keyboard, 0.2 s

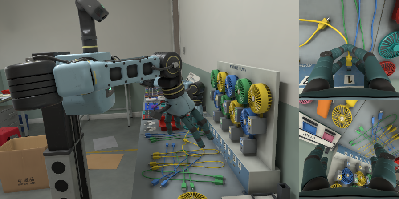R 97 250 637, 27 94 19, -56 0 83, 112, tips 19 -66 131, 19 66 131, -19 66 131, -19 -66 131. L 225 437 1187, -3 100 3, 1 -3 100, 0, tips 18 2 131, 19 -7 132, -19 -13 130, -19 12 131. Base. Camera 1288, -1 22 98, 100 7 0

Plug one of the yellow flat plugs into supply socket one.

L> d8 f1 i1 e1
